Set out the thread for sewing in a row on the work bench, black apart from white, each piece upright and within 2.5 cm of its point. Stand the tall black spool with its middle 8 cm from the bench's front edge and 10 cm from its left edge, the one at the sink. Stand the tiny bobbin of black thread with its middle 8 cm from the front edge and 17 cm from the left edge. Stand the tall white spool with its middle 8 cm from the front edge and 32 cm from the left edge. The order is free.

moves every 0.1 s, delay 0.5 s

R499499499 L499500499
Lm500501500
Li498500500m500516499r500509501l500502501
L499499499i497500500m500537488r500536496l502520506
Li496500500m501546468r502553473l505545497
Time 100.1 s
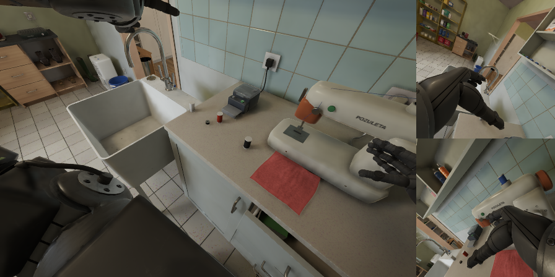C547 R578557296431515571571497570081t513490603i518589604m503590605r489590602l476588586e608585183 L471510350546536581588495452081t513510603i518411604m503411605r489410602l476412586e404494272

Li497500500m502534464r502542457l506551473
Lm501514474r502518463l503530461
Ll502509470
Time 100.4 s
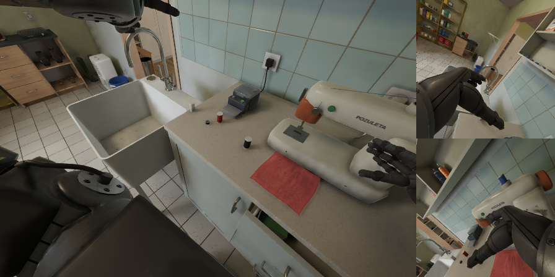C547 R578557296431515571571497570081t513490603i518589604m503590605r489590602l476588586e608585183 L471510350546536581588495453081t513510603i518411604m503412605r489410602l476412586e404494272

Lm500501495l500500489
Lm500500496r500500496l501500496
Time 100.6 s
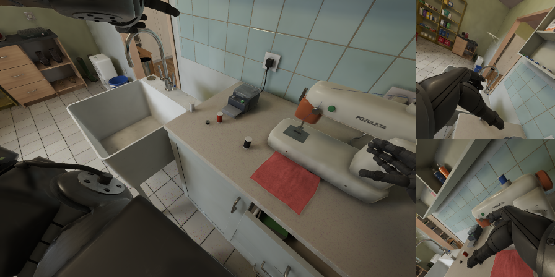C547 R578557296431515571571497570081t513490603i518589604m503590605r489590602l476588586e608585183 L471510350546536581588495453072t513510603i515411604m503440598r489436601l478426591e404494272

L500500500l500499498
L501501503500502500500r500500498l500500498
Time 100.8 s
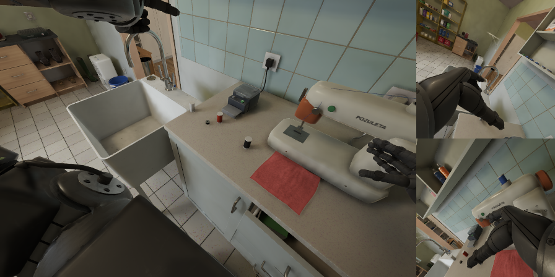C547 R578557296431515571571497570081t513490603i518589604m503590605r489590602l476588586e608585183 L471509350546536581588495453061t513510603i513411604m505462572r491466568l482466572e404494272

L502503508499504501500l500500499e495507514
L504506515499507502500e491514526
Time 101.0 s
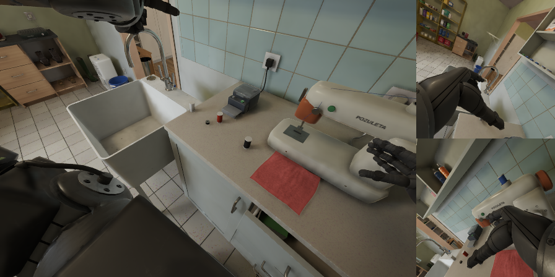C547 R578557296431515571571497570081t513490603i518589604m503590605r489590602l476588586e608585183 L471509350546536581588495453061t513511603i513411604m505463566r491466559l482468553e404494272

L506510522498510503500e488521537
R499500500 L508515530498512503500e487529546
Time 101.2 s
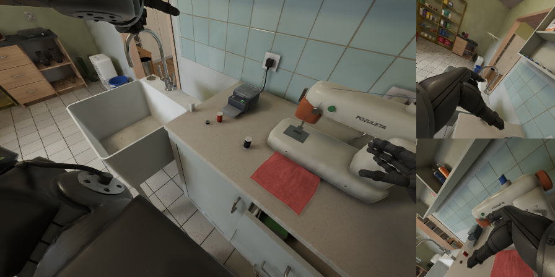C547 R578557296431515571571497570081t513490603i518589604m503590605r489590602l476588586e608585183 L471509350546536581588495453061t513511603i513411604m505463563r491467557l482468551e404494272

L510521536498514503500e487539553
L510528541498514504500e488550558
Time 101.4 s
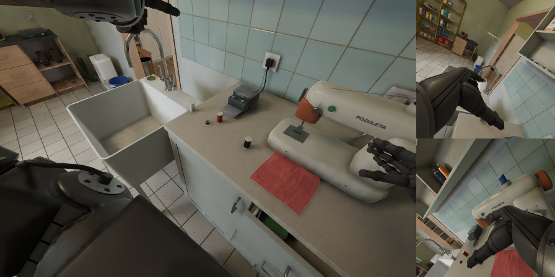C547 R578557296431515571571497570081t513490603i518589604m503590605r489590602l476588586e608585183 L472510350547536581587495452061t513511603i513411604m505463562r491467556l482467550e404494272

L511537544498515504500e491562560
L510546546498514504500e495572558
